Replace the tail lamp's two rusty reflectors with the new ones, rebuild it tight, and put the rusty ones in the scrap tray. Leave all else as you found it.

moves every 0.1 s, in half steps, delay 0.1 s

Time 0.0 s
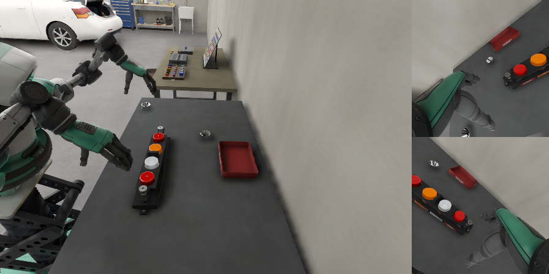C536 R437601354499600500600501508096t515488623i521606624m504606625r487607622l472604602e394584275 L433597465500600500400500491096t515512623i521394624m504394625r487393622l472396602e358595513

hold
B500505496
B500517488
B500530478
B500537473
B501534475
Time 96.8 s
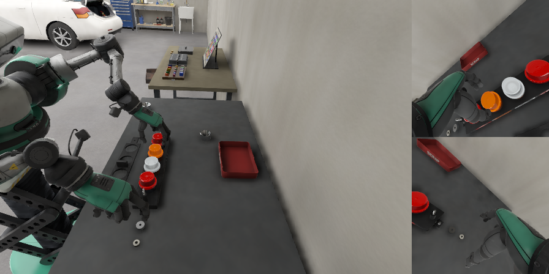C536 R453616325500600496600500501096t515488623i523603625m507605626r490540566l478539559e362580275 L457622410500600500400500499058t515490624i523417625m506417626r490459566l479461560e400560489

Rt500503501i500499500m500498499 L498504500
L498518502
Ri500501500 L498534502
L498542502
L498538500t500496500i500504500m500504500
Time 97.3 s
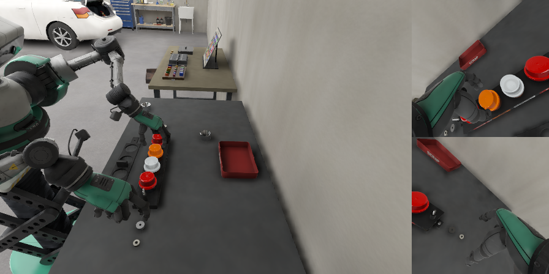C536 R453616325500600496600500501096t515490624i523601626m507603625r490540566l478539559e362580275 L457628411500600500400500499058t515490624i523417625m506417626r490459566l479461560e401562489

L498526500t500491500i500509500m500510500
R500498506t500504501i500499500m500495501 L500514500t500498500i500501500m500501500
R499500526502504500500t500509501i500493500m500490501 Lt500490499i500504500m500504499r500500498l500500499
R502502552502508500500t500512500i500491499m500488500 L500496500t501480496i499509498m500509497r500500497l500500497
R502504580502510500500t500510500i500493499m500489500e553482522 L500476502t502471493i499516498m499515496r500500497l501500497e492484498
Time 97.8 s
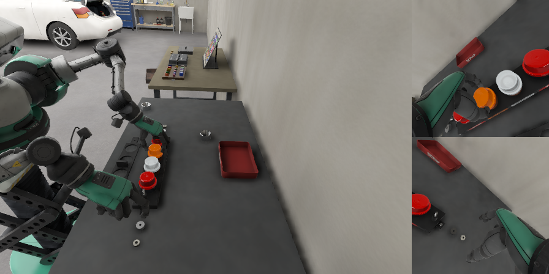C536 R453616328500600496600500499085t515497625i523596627m506596626r490540566l478539559e364580275 L456631410500600500400500499045t515482624i523422626m506422625r490459566l479461559e401564488

R503506598500510498500t500509499i500493499m500489499 L502456506i499514497r500500497
R503504606500510498500t500511500i500489500m500488500 L509434520t502473493i499515497m500515496r500500497l501499498
R503506610502508500500t500512500i500488500m500488500 L518428541l501500498
R503506608502508500500t500511500i500488500m500488500 L533450574t502472492r500500497l500500498
R503506608502508500500t500510500i500488500m500488500e577484566 L542480596l500500498e461508558
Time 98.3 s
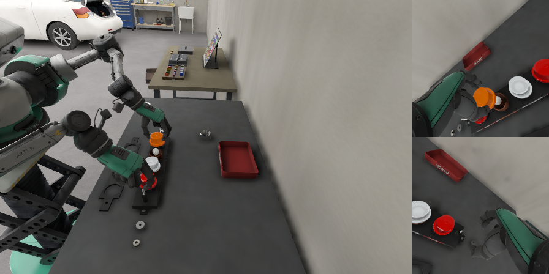C536 R454618356500600497599500490048t515515625i523579625m506576625r490540566l478539559e385576287 L460618418500600500400500499041t515481624i524425625m507424625r490460561l479460555e396560494

R503506608502510500500t500509500i500489500m500495500e575482574 L547498608e463516554
R503506610502510498500t500504500i500495500m500496500e572484579 L547500608t503472492r500499497l500499498e466518552
R503506608502510498500t500503500i500497500e566488587 L547500608500498500500e468520543
R503506606502508498500e560492591 L547500608e470520539
R503506606502508500500t500509498i500494499m500495499r500500498l501500499e554494597 L547500606m499514496r500499498l500499498e474520533
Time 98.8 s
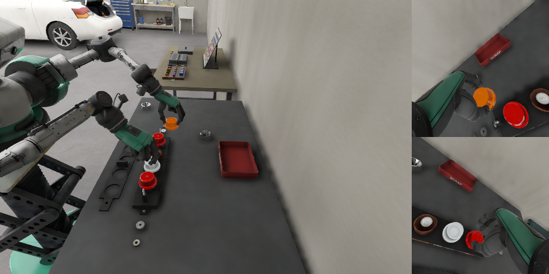C536 R456619383500600499598500481031t515523625i523569625m506569625r490540566l478539559e402572308 L472617446500600500400500498041t515481624i524425625m507424625r490459557l478459552e388565507

R501508608502510500500t500502500i500499500m500499500r501500500l501500500e547496600 L547502606e479518529
R501508608502510500500m500501500 L547502606e483514519
R502514596502510498500r500500501l500500501 L543520600r499498499
R503524568502508498500m500501500 L534550582
R500530538502508498500 L523580555
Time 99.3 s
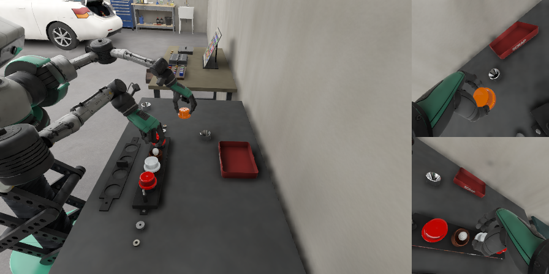C536 R456623408500600500596500473028t515525625i523568625m506569625r490540566l479539559e411573332 L483622471500600500400500499041t515481624i524425625m506424625r490457556l478458551e384570512

R501520514 L511598527
R500506502 L504594508
L498572498e508516496
L498544498
hold
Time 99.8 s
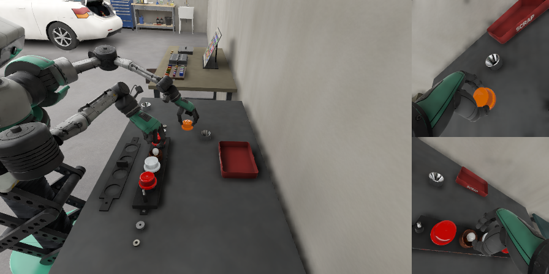C536 R456625410501600500596499471028t515525625i523568625m506568625r490540566l479539560e412574334 L485642475500600500400500498041t515481624i524425625m506424625r490457556l478458551e386576512

L500506500
hold
hold
R500518498 Lt503475494i498513498m500513497
R498534496 L498502500t501488498i499506499m500506499
R498544496 Lt500501500i501500500m500499500
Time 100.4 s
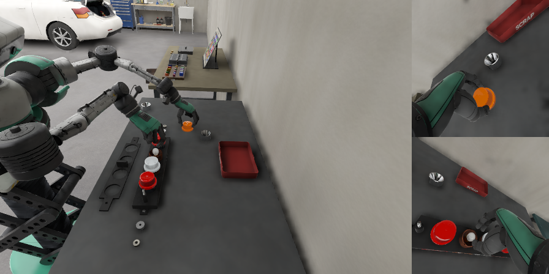C536 R456628410501600500596499471028t515525625i523568625m506568625r490540566l479539560e412576333 L485643475500600500400500498042t515481624i523424625m506424625r490457556l478458551e386576511

R500540498t500504500i500497500m500498500 Li500499500
R500530500t500506500i500495500m500495500 Lt500501500i500498500m500498500
R500518500i500495500 L500498500t500501500i500498500m500498500
Rt500505500i501500500m500495500 L500476500t500503500i500496500m500496500
Rt500500499m500495500 L500452500t500506500i500495500m500495500r500502504l500501504
